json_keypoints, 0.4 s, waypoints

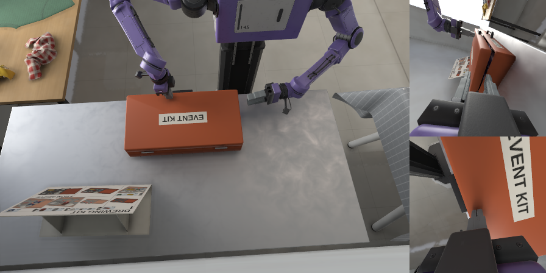R 278 -377 112, 2 14 -99, 99 -11 0, 1. L 314 -33 95, 15 -98 -11, -8 10 -99, 33. Base. Camera 916 -259 1111, -40 2 -92, 7 100 -1
{"right": {"points": [276.3, -393.5, 231.1, 268.1, -375.4, 112.3, 288.9, -377.8, 112.4]}, "left": {"points": [296.2, 85.3, 108.7, 311.8, -29.8, 68.6, 316.2, -35.3, 121.5]}, "base": [0.0, 0.0, 0.000]}

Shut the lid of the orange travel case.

{"right": {"points": [276.4, -393.5, 223.5, 265.9, -375.2, 104.7, 291.1, -378.1, 104.7]}, "left": {"points": [296.3, 85.4, 108.7, 311.8, -29.8, 68.6, 316.3, -35.3, 121.4]}, "base": [0.1, 0.0, 0.000]}
